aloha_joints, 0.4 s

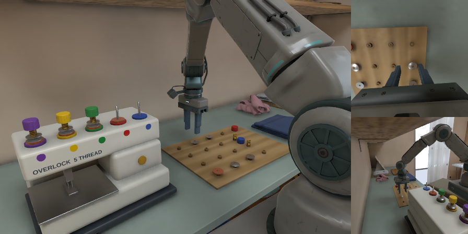R joints 4 47 -20 91 21 47 53, 602 -165 83, 0 1 -100, 100 8 0, 43. Torso joints 537. Base. Camera -44 329 418, 79 -51 -34, -55 -83 -2
[0.063, 0.815, -0.348, 1.582, 0.361, 0.812, 0.925, 0.39, 0.537, 0.000, 0.000, 0.000]

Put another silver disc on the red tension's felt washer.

[0.107, 0.882, -0.335, 1.518, 0.372, 0.803, 0.898, 0.39, 0.537, 0.000, 0.000, 0.000]
